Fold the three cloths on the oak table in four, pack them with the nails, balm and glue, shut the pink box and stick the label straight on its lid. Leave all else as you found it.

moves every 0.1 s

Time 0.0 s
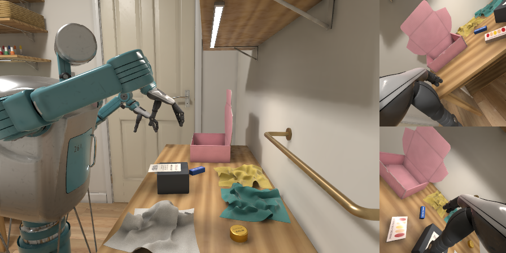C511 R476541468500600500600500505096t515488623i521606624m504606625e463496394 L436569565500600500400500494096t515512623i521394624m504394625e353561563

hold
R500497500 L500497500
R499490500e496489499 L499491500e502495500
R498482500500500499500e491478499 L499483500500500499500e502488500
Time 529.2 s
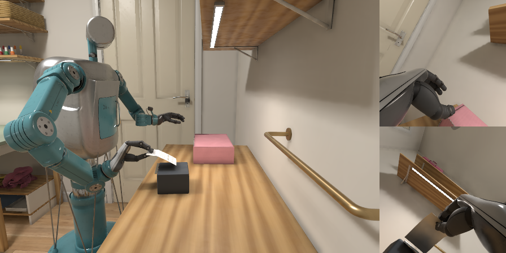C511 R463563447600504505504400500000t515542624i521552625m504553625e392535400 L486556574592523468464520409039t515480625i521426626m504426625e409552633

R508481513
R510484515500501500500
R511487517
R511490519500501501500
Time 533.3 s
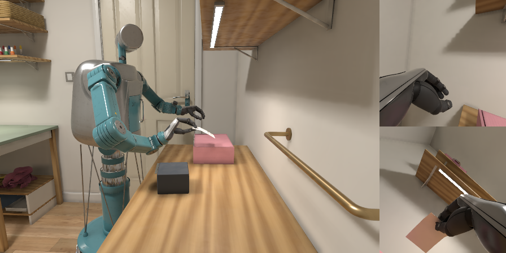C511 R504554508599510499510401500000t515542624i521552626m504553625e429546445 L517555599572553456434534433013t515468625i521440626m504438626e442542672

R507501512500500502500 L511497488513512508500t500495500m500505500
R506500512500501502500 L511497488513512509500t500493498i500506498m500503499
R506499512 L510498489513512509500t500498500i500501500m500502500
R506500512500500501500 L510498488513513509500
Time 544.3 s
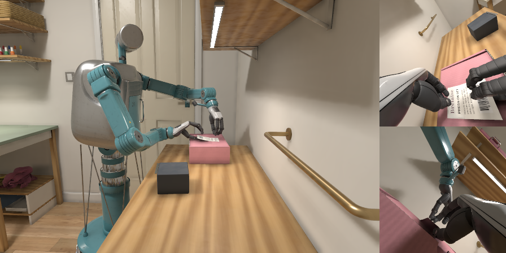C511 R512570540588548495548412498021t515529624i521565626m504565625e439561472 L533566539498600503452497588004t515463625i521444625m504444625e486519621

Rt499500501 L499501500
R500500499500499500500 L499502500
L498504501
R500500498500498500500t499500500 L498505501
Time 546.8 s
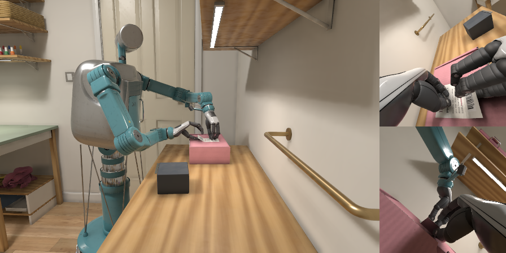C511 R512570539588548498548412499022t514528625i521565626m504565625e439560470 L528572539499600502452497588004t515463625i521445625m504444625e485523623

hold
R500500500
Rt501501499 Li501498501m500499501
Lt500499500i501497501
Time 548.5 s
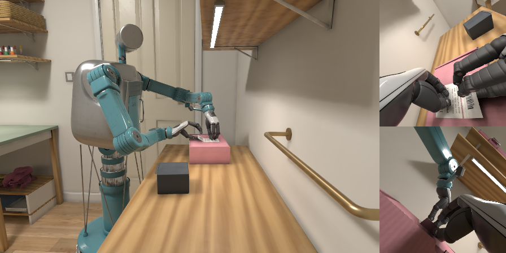C511 R511569540588548498548412499021t515529624i521565626m504565625e438560470 L528572539499600502452498588004t515463624i521444625m504444625e485523623

hold
Li500495502
hold
Li501495502m500497502
R500501500
R499500500
R497500500
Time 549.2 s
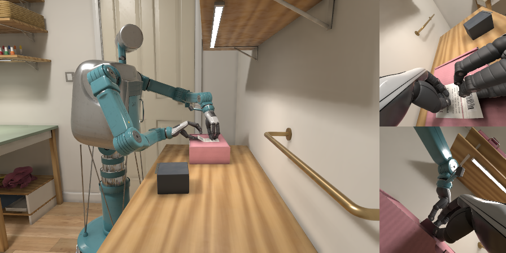C511 R510569540588548498548412499021t515529624i521565626m504565625e438561470 L528572539499600502452498588003t515462624i521444625m504444625e485523623

R496500499
R495500499
R495499500 Li501494502
R495499500
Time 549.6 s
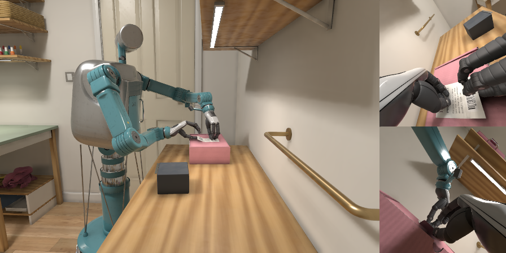C511 R508569540588548498548412499021t515529624i521565626m504565625e437561470 L528572539499600502452498588003t515462624i521444625m504444625e485523623

R494499500
R494499500
R495498500 Li500494502
R497498500 Lm499497501
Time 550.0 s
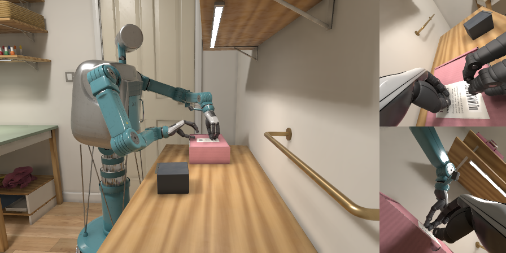C511 R506568540588548498548412499021t515529624i521565626m504565625e435561469 L528572539499600502452498588003t515462624i521444626m504444625e485523623

R498498500
hold
Li501493501
hold
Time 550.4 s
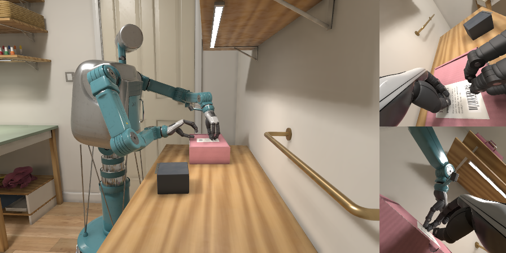C511 R505567540588548498548412499021t515529624i521565626m504565625e435561469 L528572539499600502452498588003t515462624i521444626m504443625e485523623

hold
hold
R498497497t500494500i500506499m500506500 L500504501t500507500i501486501m500491501
R495493493t500488500i500511499m500511500e500495491 L500501501t500513500i500479500m500483501
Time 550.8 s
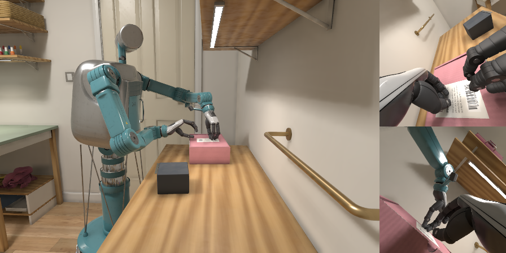C511 R504567539588548498548412499023t515528624i521566626m504566625e435561469 L528572539499600502452497588006t515464624i521442625m504442625e485523623

R491489489t500484500i500516500m500515500 L501497500t500517500i500472499m501481500
R489487486t500483500i500517500m500517500 L501494500500501500500i500477498m501479499
R489488483t500486500i500514500m500514500 L502491500500505500500i500496500m501489500
R490489480500500500500 L504491500500508500500i500508501m500501500
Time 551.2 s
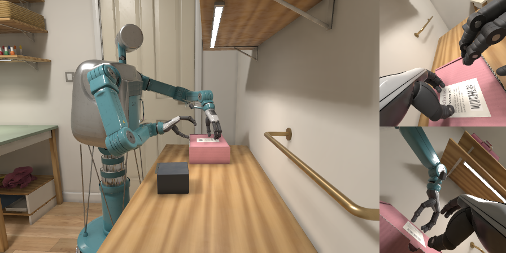C511 R500562534588548498548412499063t515509624i521586625m504586625e433559462 L528570539499600503455497589048t515480624i521415624m505418625e485522623

R492491478 L506494499499509500500i500510501m500507500
R493493476 L506496499499510499500i500506500
R494495476500500501500e493485476 L506498500499510499500i500503500
R495495476 L506500500499510500500
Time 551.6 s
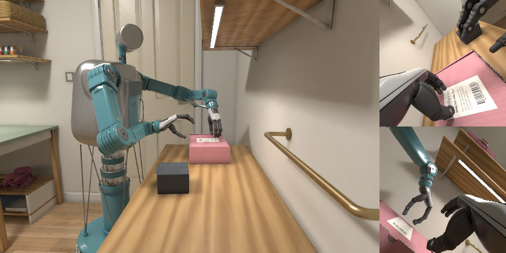C511 R497558523587549498549413499070t515505624i521589625m504589625e429553453 L531568539500600501470499595040t515481624i521425625m505425625e485521621

R496496476 L505503500499509500500
R496497476 L504505500499508500500
R495497476500499500500 L503506501499505500500
R496497475 L502507500499503500500
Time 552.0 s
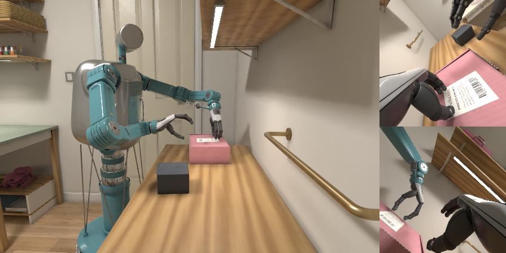C511 R495557512587549499549413500070t515505624i521589625m504589625e425546443 L533570539500600500479500598040t515481624i521426625m505425625e485521618

R497497475 L501508500
R497498475 L500508500
R497498475 L500507500
R497499475e491476483 L500505500
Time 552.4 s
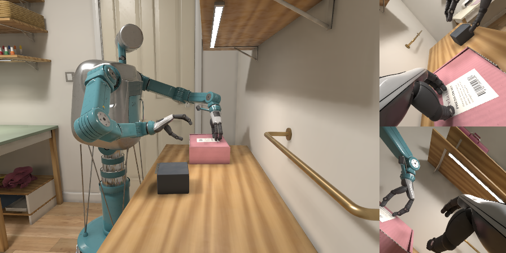C511 R493556502587549499549413500070t515505624i521589625m504589625e419537435 L533572539500600499480501598040t515481624i521426625m505425625e485523618

R498500477500500501500 L500505500501500500500
R499500480 L500506501t501495500i500503500m500501500
R500500485 L500506501t501490499i499506499m500502500
R500500490 Lt501487498i499508499m500503500
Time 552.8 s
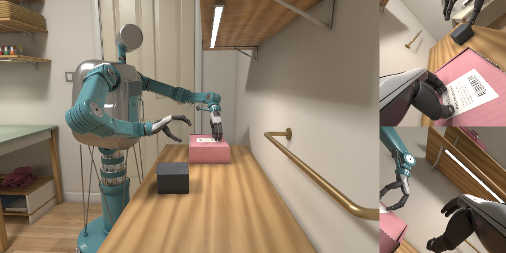C511 R493556494587550499550413500070t515505624i521589625m504589625e416529430 L533573539500600500480500598034t515477624i521429625m505427624e485523617

R500500494 Lt501490499i500506499
Lt500497500i501500500
Lt500504501i500497501m500500501
Lt499506501i500496501
Lt499507501i500496501m500499501
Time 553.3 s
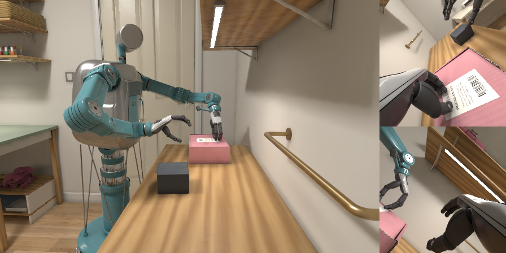C511 R493556493587550499550413500070t515505624i521589625m504589625e415528429 L533573538500600499480501598027t516472623i521432624m505428624e485523617

L500504502t499506501i500496501
L500502503t500506501i500496501
L499498503
L497494502i500497500m500499500
